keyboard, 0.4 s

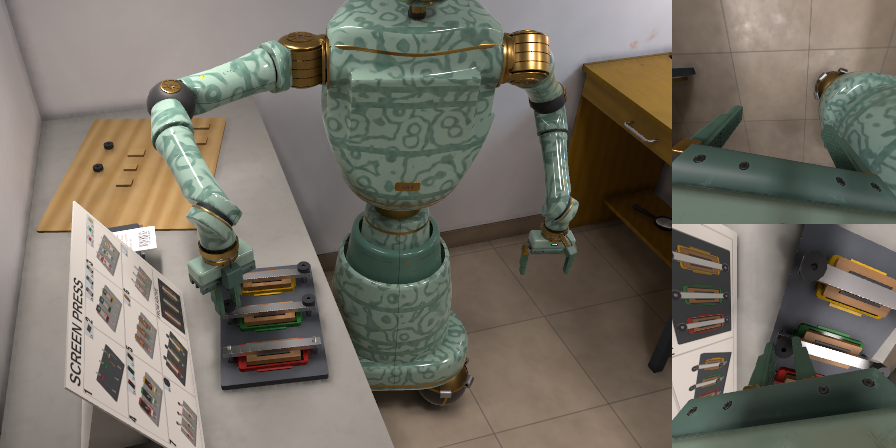R -203 879 886, 1 100 0, 78 0 63, 23. L 572 1217 1361, 0 100 -1, -100 0 -2, 110. Base. Camera 1744, 0 61 79, 100 0 0

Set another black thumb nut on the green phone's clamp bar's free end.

R> f5 w1 e31 x5
